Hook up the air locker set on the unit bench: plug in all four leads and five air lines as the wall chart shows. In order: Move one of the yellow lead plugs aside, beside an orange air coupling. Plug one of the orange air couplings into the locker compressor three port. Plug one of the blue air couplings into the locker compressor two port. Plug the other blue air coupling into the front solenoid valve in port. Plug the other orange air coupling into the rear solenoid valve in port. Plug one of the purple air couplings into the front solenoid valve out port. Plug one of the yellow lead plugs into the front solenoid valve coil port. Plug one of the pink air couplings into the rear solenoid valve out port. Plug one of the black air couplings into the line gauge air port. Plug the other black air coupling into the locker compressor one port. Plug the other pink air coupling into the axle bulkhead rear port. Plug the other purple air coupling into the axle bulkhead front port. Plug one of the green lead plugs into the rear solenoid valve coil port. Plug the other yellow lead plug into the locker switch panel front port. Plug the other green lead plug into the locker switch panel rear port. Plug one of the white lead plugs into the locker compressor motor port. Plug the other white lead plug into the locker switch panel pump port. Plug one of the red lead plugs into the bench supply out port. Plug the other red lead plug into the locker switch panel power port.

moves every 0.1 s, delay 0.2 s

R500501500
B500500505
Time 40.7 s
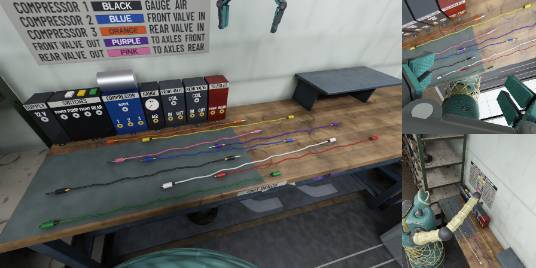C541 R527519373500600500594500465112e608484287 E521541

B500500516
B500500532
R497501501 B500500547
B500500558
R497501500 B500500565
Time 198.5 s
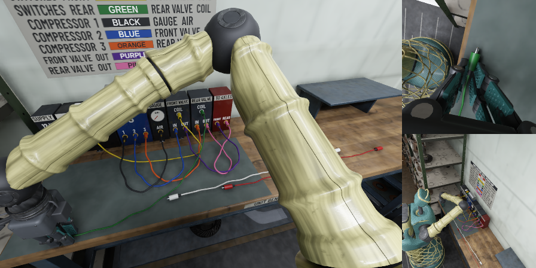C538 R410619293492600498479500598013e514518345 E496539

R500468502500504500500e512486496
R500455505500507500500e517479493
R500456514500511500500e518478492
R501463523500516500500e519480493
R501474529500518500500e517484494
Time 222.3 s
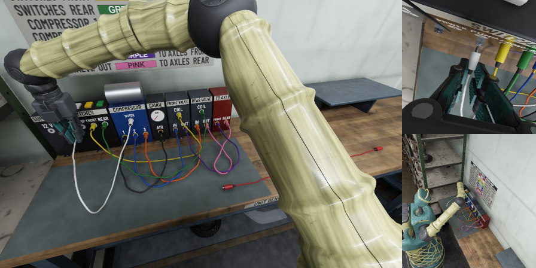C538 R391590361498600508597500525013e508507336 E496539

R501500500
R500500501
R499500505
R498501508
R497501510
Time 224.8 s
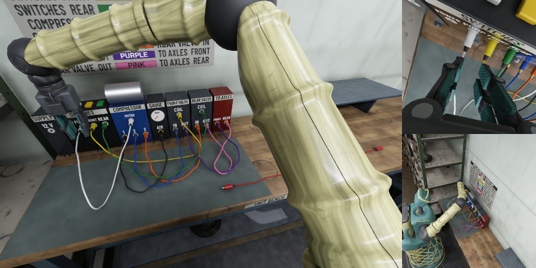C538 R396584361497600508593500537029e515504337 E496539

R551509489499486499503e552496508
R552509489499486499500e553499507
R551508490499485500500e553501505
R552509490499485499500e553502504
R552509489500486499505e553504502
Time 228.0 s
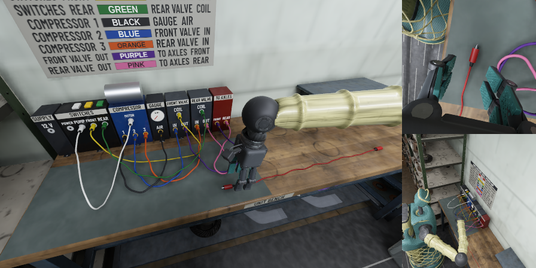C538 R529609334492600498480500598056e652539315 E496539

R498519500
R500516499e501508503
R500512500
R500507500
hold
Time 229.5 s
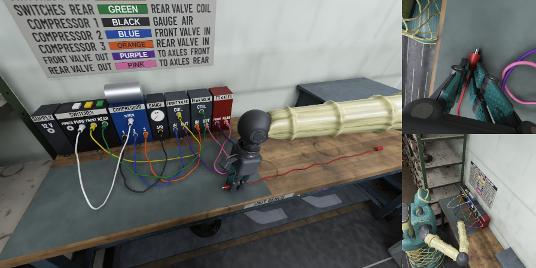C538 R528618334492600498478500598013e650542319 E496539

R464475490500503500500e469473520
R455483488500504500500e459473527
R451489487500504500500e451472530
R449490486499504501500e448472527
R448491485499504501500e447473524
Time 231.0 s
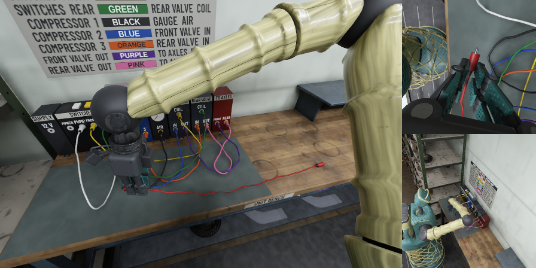C538 R455595314492600499503501600013e574505344 E496539

R446491501498512501500e453493496
R447491504498513501500e455495495
R448492508497515502500e458497494
R450492512497516502500e462498494
R452493516497517502500e465500495
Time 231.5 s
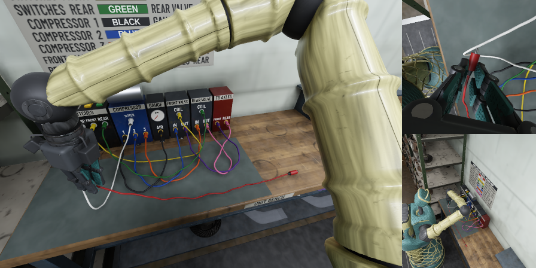C538 R426589314492600497524505597013e546501342 E496539

R455494519497518503500e470501495
R459495521496519504500e475503496
R465496523496519504500e479503497
R468497526497519503500e481503497
R469497526497518504500e482504497
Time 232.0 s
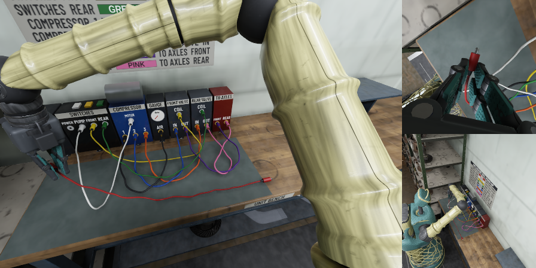C538 R403586321487599494552512585013e527502339 E496539

R468497526497518504500e482504496
R470497526498518504500e482503496
R470497526498518504500
R470498527498519505500
R470499527498519505500
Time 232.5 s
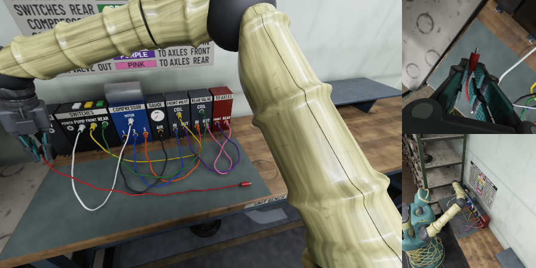C538 R383583336478597493578521559013e515505338 E496539

R473503527499517505500e482506496
R477512528500516504500e484510499
R484517526500514504500e488509500
R492517521500509503500
R498512513500505501500
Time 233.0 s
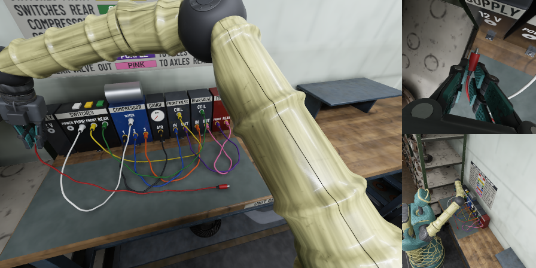C538 R369585349471596498590528533013e504509336 E496539

hold
hold
R501501500
hold
hold
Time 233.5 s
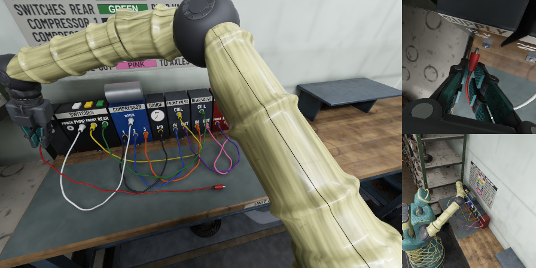C538 R367589354468595500592531524013e501511336 E496539

R499501504
R498501509499500500500
R498502511
R497502511
R497501510
R497500510
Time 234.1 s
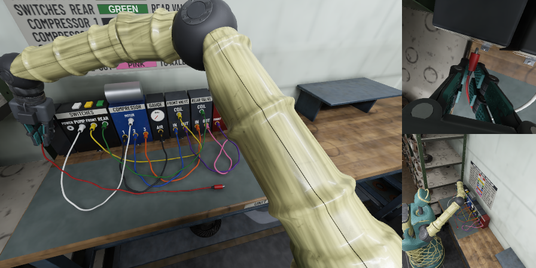C538 R366589357469595499592531524013e501514337 E496539

R498501512501500501500
R498502513502500501500
hold
hold
R498502508502501501500
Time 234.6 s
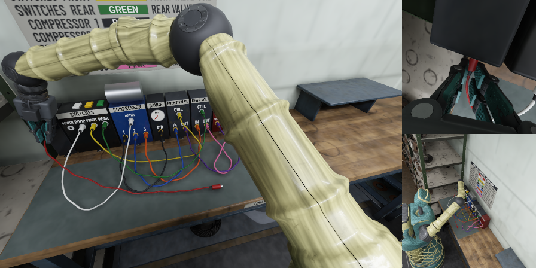C538 R365590362468595499592531524013e499516338 E496539

R499502508
R500501504
R501501501501500500513
R501501500e502499501
Re502500501
R499501498
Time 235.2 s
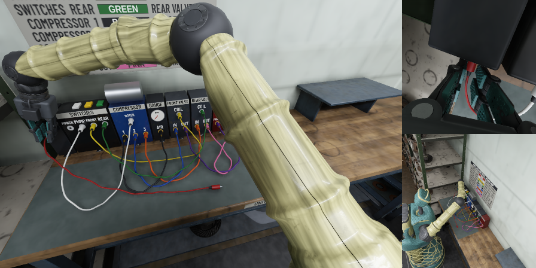C538 R365590361469595498592531524026e499516337 E496539

R499500498
R500494496500502500500
R504487493500504500500
R514481487500507499500
R525479482500511498503
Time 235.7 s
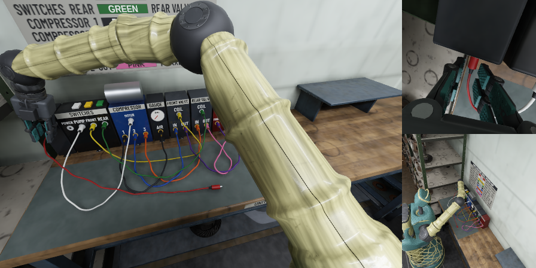C538 R365588360469595499592531523026e500515337 E496539

R538489484500514497500e528460484
R547502488500516497506e532463485
R551509491500517497500e533466484
R552510490500517496508e530468482
R552509489499516496500
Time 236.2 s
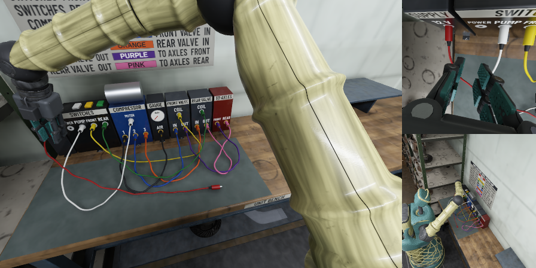C538 R384583353473596508596527499026e512497330 E496539

R551509490499516496505
R552510491499517496500e525473478
R551510490499516496500e525476480
R551510491498516496500e523477478
R551510490498516496505e522479477
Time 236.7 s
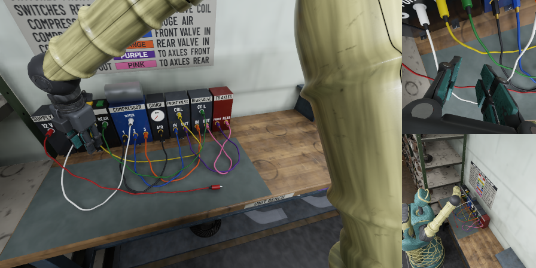C538 R412587348482597514593522469037e527480319 E496539

R551510489498517496500e522480477
R551510490498517497500e521482478
R550509490498516497500e521483478
R551510489498516497505e521485479
R551509490498516497500e521486479
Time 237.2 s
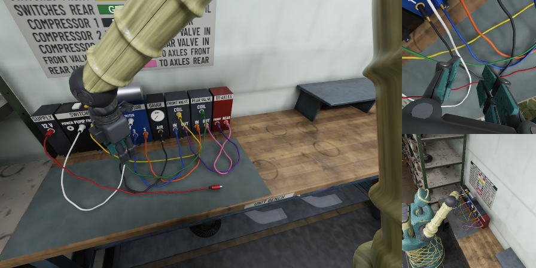C538 R440592343492598515579516441042e539469307 E496539

R551510490497516497500e520488480
R550510490497517497500e521490481
R550509490497517497505e521491482
R550509490497516497500e522491482
R550510490497516497500e522492483
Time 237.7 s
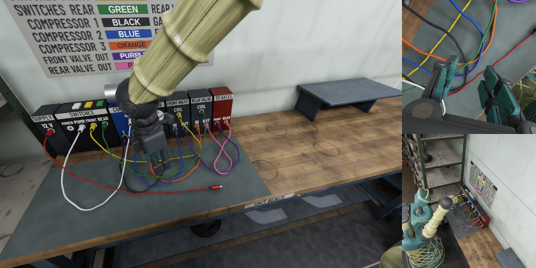C538 R468597337500599512558510419050e550462296 E496539

R550510490497516498500e523494483
R549510490497516498503e523494484
R542514492497517498500e513497490
R532520494497516498500e502499496
R517520497497512498500e494501502
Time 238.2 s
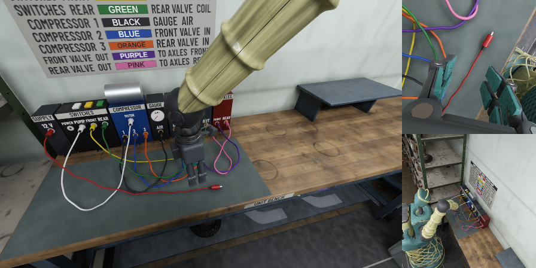C538 R496602332506600506530504405055e562458287 E496539

R507516499498508499500e491501504
R502509499499504499500e494500502
Re499499499
hold
R499501501
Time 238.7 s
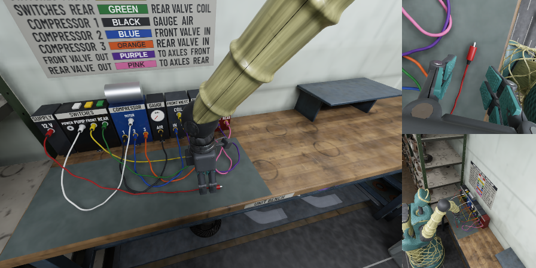C538 R503609330508600501514500401055e560459288 E496539

R500503501500500500467
R503509502501501500500
R506515504501502500500
R505511503
R502506502e503501503
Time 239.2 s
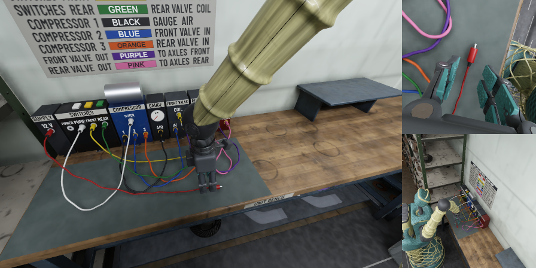C538 R504612331508600502512500401032e558459289 E496539

R500508500e499502505
R499515500e492503507
R499516500
R500513500
R500507499500500500500
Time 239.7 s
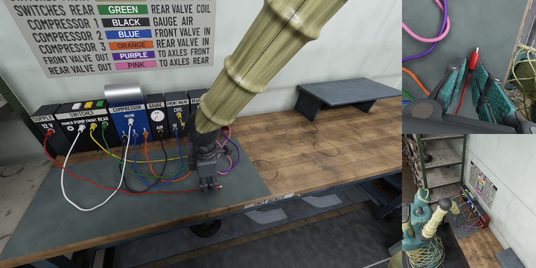C538 R505617332508600502512501401022e555461293 E496539

hold
R500505500500500499490
R500505500500500499490
R500505500500500499490
R500505500500500499493
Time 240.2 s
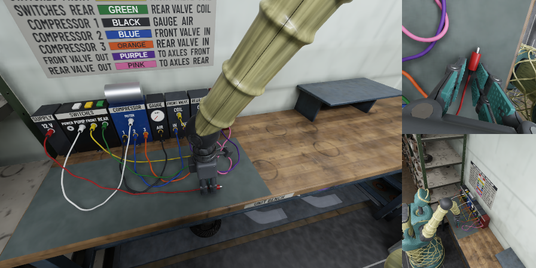C538 R505619332508600501512500401017e553461295 E496539

R500505500500500500493
R500505500501500500493
R500501500
R500493500500499500500
R499478500500498500500e525494486
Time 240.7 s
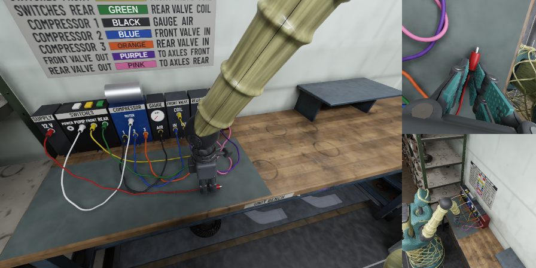C538 R505619332508600502512501401013e552461295 E496539

R498462500500496500500e537491477
R491456502500493500500e535492477
R478459504500489500500e524496485
R466468507501485500500e508500497
R456480508501483500500e494503510
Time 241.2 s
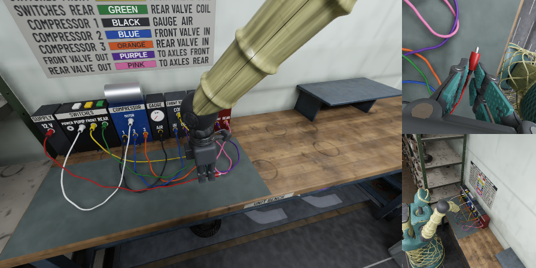C538 R503604332508600503518501402013e564458287 E496539

R452489509501482500500e484506518
R450494510501482501500e481508520
R450496509500482501500e480509521
R450496509501482501500e479510521
R450496509501482502500e480510521
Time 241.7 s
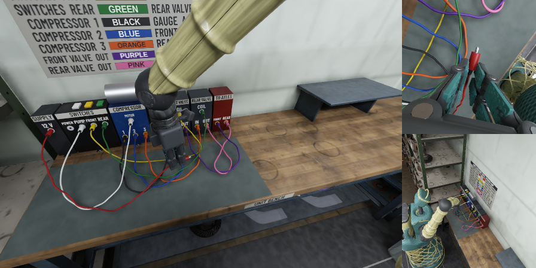C538 R477593337507600507551503414013e559460292 E496539

R450496509501481502500e479511521
R451496509501482501500e478513520
R451496509501482501500e478514520
R450495509501482502500e478515520
R450495509501482502500e478516520
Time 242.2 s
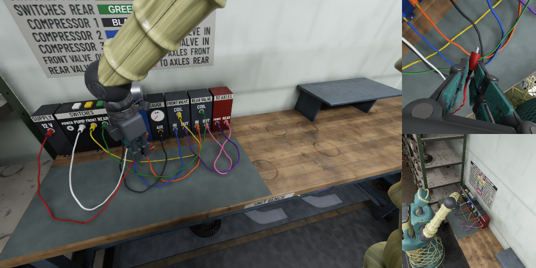C538 R450589341503599510577504436013e546466304 E496539

R451496508501482502500e477517520
R451496508500482502500e476518519
R450496509500482502500e474520519
R450496509501482502500e474521518
R451495509501482502500e473522516
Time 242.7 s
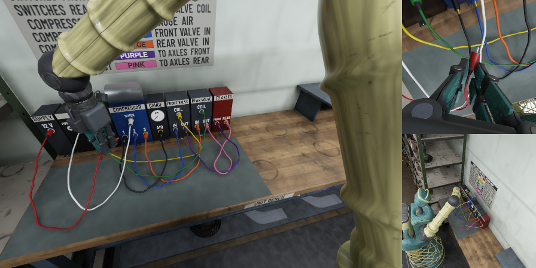C538 R422586346497599510594507467013e531476315 E496539

R452495509501482501500e472523515
R451496509501482502500e470525514
R450497509500482502500e469526513
R457503512500483502500e472528514
R467512517501484502500e477530516
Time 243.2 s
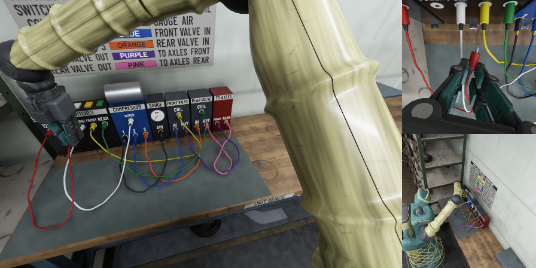C538 R395583351491599508600509501013e515490324 E496539

R479518519501487502500e486526515
R490518516500491501500
R497512510500495501500
R500506503
hold
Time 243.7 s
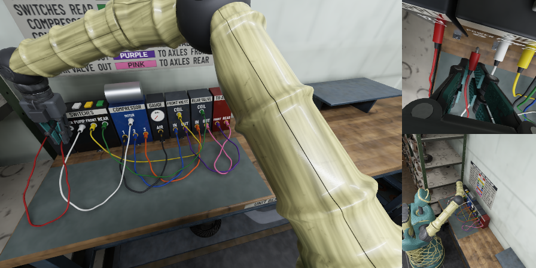C538 R382589359488599505596511524013e504505332 E496539

hold
hold
R498501504500500499500
R496500507499500499500
R496501509499500499500
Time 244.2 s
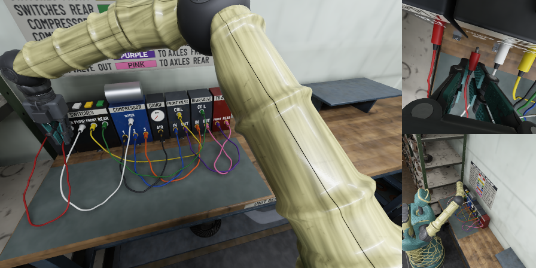C538 R382590359487599506596511525013e504506333 E496539

R498501509
R498501509
R498501510
R498501510502500500500
R498501511
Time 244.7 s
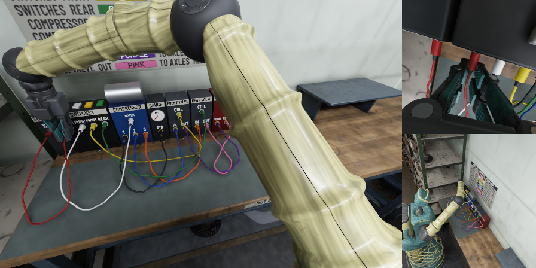C538 R380590364489599504596510525013e501509334 E496539

R498501508502501501500
hold
hold
R499501506502500501500
R500501503501500501513
hold
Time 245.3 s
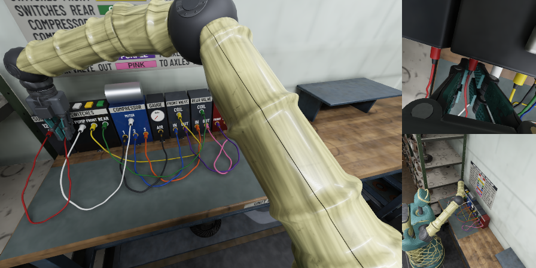C538 R379590365489599504596510525013e500510334 E496539

R500501502501500500500
hold
R499499498
R500494495e504497500
R502486490500500500504e506491497
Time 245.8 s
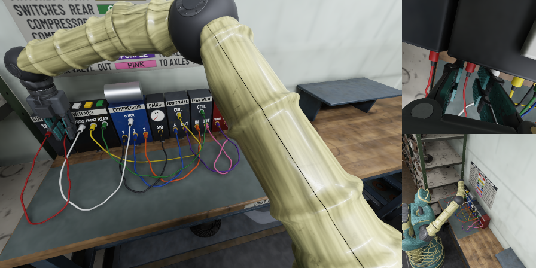C538 R379590365489599505596510525026e500509334 E496539

R506474481e508481490
R508465472499500498511e509475485
R509462465498499497500e509474483
R509463463498499497508e508474482
R509463462498500496500e508475481
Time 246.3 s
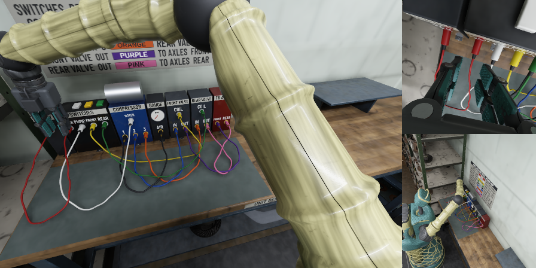C538 R382579357490599504596509525040e504502330 E496539

R510462461498500496508e507476480
R510464462498500496500e506478480
R510467465498500496500e506480482
R506475473498500497503e503486486
R504485483498500498500e500492491
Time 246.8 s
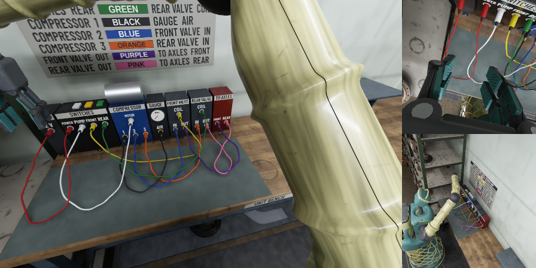C538 R387558337496600502597503525057e508489320 E496539

R502494492499500498500e499497495
R500498498
hold
hold
hold
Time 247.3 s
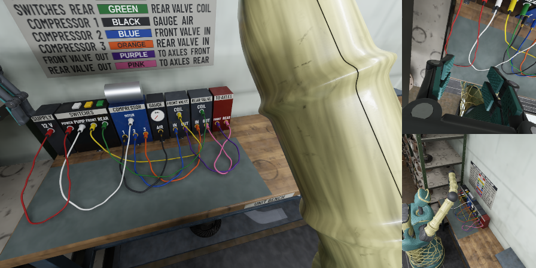C538 R389550328500600501597500525060e509485315 E496539

hold
hold
hold
hold
hold
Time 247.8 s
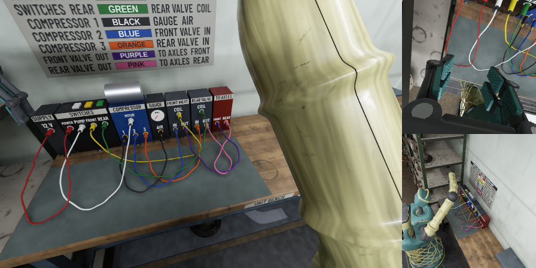C538 R389550328500600500597500525060e509485316 E496539

hold
hold
hold
hold
hold
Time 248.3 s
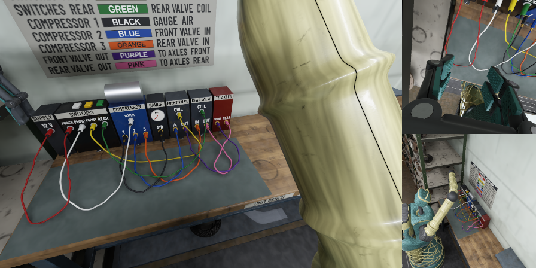C538 R389550328500600500597500525060e509485315 E496539

done
